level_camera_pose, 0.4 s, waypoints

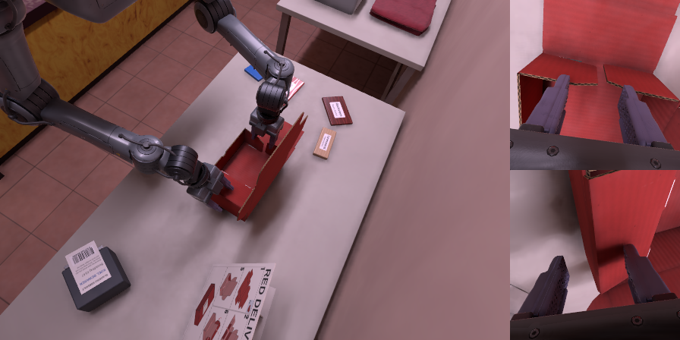R -22 841 371, 47 88 -3, 44 -21 87, 62. L 102 845 586, 1 100 1, 85 -1 -52, 55. Base. Camera 1732, 8 87 48, 100 -9 0
R494710343547588497544479587062 L526711396501600501585499448055 B500500500

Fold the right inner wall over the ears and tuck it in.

R495718348542587474553500585038 L524714397500600500585500448059
